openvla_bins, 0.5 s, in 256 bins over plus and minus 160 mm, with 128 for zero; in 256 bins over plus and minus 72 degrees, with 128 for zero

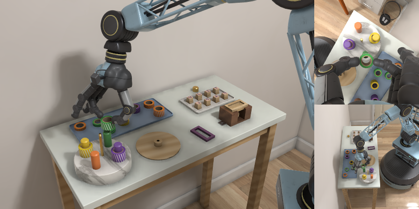R -151 45 982, -18 95 27, -88 -28 40, 33, tips 0 -30 158, 30 95 176, 0 27 161, -30 102 174. Camera 676, -1 -86 -52

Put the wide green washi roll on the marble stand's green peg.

124 135 123 128 121 125 31 128 126 129 128 127 129 128 131 129 128 127 129
